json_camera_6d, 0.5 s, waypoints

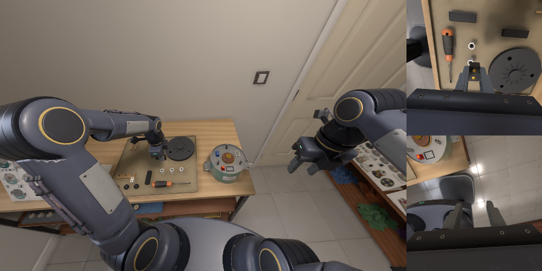R 295 103 408, 0 68 73, 99 8 -7, 48. L -208 107 688, -1 68 74, -5 -74 67, 19. Base. Camera 1592, 0 -68 -74
{"right": {"position": [0.295, 0.103, 0.408], "rotation": [0.110, -0.730, 0.674, 0.994, 0.081, -0.075], "gripper": 0.048}, "left": {"position": [-0.208, 0.107, 0.688], "rotation": [-0.998, 0.036, -0.041, -0.055, -0.736, 0.674], "gripper": 0.019}, "base": [0.000, 0.000, 0.000]}

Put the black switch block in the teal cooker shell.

{"right": {"position": [0.296, 0.103, 0.408], "rotation": [0.110, -0.730, 0.674, 0.994, 0.082, -0.074], "gripper": 0.048}, "left": {"position": [-0.014, 0.102, 0.646], "rotation": [-0.999, 0.027, -0.024, -0.036, -0.736, 0.676], "gripper": 0.010}, "base": [0.000, 0.000, 0.000]}
